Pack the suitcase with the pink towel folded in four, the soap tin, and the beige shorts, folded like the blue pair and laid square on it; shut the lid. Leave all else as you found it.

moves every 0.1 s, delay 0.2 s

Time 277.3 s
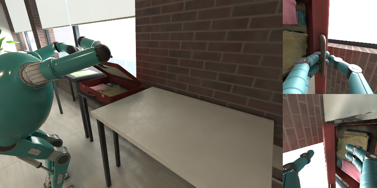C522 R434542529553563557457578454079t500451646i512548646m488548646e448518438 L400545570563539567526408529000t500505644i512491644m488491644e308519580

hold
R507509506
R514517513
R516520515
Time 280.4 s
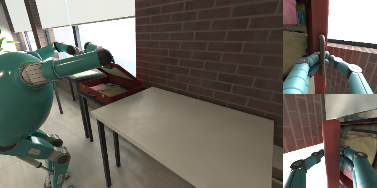C522 R441551536553562558458578454021t500481645i512518646m488519646e449524440 L400546569563538567526408528000t500505644i512491644m488491644e308519580

L498503498
Lm500501499
hold
Li500499501
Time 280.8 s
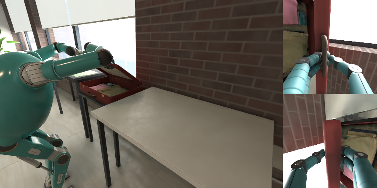C522 R440551536553562558458578454021t500482645i512520647m488520646e449524440 L399547569563538567526408528000t500505644i512492644m488492644e308520580

L499500499t500505500i500495501m500495500
L497499497498500503500t500515501i500486502m500485502
Rt500504499i500495498m500495499 L496498495495500506500t500516502i500488502m500481503e498490498
L496498496493500507500i500492502m500486503
L497500498493500507500m500496502
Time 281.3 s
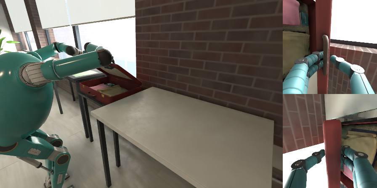C522 R440551536553562558458578454021t500482645i512520646m488520646e449524440 L398547567561544566530410532017t500516645i512482645m488482645e308518580

L498500498493500507500m500503501
L499499498493500507500t500501500m500504500
L499500498492500507500t500501500
L499500499492500507500
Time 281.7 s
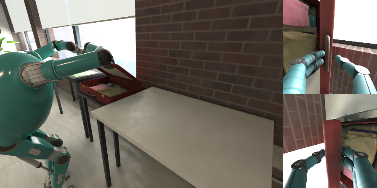C522 R441551536553562558458578454021t500482645i512519646m488520646e449524440 L397547567556557561539418541026t500521646i512479647m488478647e307516579

L499501500493500507500
L500501500494500506500
L500500500496500503500
hold
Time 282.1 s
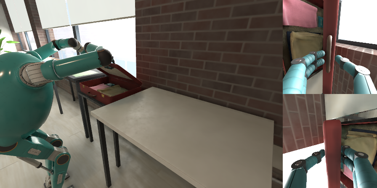C522 R441551536553562558458578454021t500482645i512519646m488520646e449524440 L397548566550568554547427550026t500522646i512479647m488479647e308515579

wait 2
Lt500494500i500508500m500508500
Li500510500m500511500
Li500505500m500505500
Lt500494500i500505500m500506500
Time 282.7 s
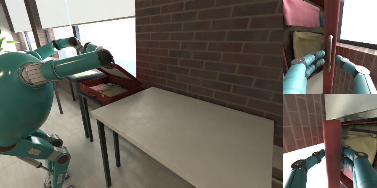C522 R441551536553562558458578454021t500482645i512519646m488520646e449524440 L397548566549569553547428551021t500520646i512482647m488482647e308515579

Lt500497499i500502499m500502499
Lt500494498i500505499m500505499
Lt500498499i500501499m500502499
Lt500496499i500504499m500504499
